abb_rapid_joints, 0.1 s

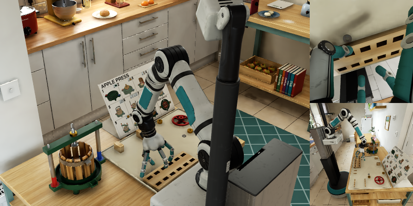R joints 16 49 103 -16 45 157, 478 -170 74, -32 -12 -94, -88 -33 34, 67, tips 0 -42 145, 113 -37 129, 24 34 144, -24 34 144, -112 -37 130. Torso joints 864. Base. Camera -493 864 1251, 60 -61 -52, -72 -70 0
MoveAbsJ [15.9,49.4,102.8,-16.3,45.4,157.0], vmax, fine, tool0;
g_MoveTo 67.4;
Set_thumb [0.0,-41.6,144.6];
Set_index [113.1,-36.6,128.8];
Set_middle [24.5,33.9,144.3];
Set_ring [-24.3,33.9,144.5];
Set_little [-112.4,-36.7,129.6];
Set_torso [863.5];
Set_base [0.0,0.0,0.0];

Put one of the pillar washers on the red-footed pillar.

MoveAbsJ [15.9,50.1,102.5,-16.4,44.9,157.1], vmax, fine, tool0;
g_MoveTo 68.0;
Set_thumb [0.0,-41.6,144.5];
Set_index [113.0,-36.4,128.9];
Set_middle [24.6,34.6,144.5];
Set_ring [-24.5,34.4,144.4];
Set_little [-112.9,-36.7,129.3];
Set_base [0.1,0.0,0.0];
